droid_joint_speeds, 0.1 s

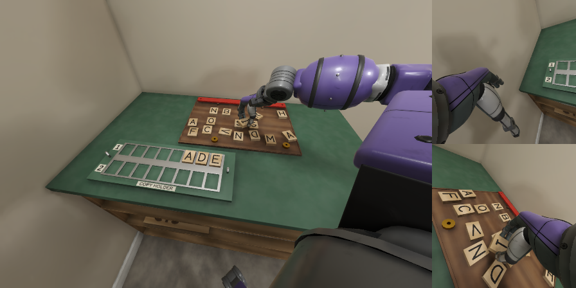R joints 97 97 -83 117 56 -50 51, 438 -453 79, 1 -1 -100, 96 -29 1, 35, tips 15 22 124, 24 71 126, 6 72 125, -11 43 56. L joints 83 39 -16 114 47 -115 30, 525 251 247, 0 0 -100, -100 0 0, 96, tips 15 12 123, 21 -106 124, 4 -106 125, -13 -107 122. Torso joints 417. Base. Head -40 47. Camera 152 -51 447, 52 -44 -73, -64 -76 0

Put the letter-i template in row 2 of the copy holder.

[-0.08, -0.16, 0.10, 0.37, -0.01, 0.05, -0.16, 0.80, 0.000, 0.000, 0.000, 0.000, 0.000, 0.000, 0.000, 0.000, 0.000, 0.000, 0.000, 0.000, 0.00, 0.00, 0.00, 0.00, 0.00, 0.00, 0.00, 0.00, 0.000, 0.000, 0.000, 0.000, 0.000, 0.000, 0.000, 0.000, 0.000, 0.000, 0.000, 0.000, 0.000, 0.000, 0.000, 0.00, 0.00, 0.00]
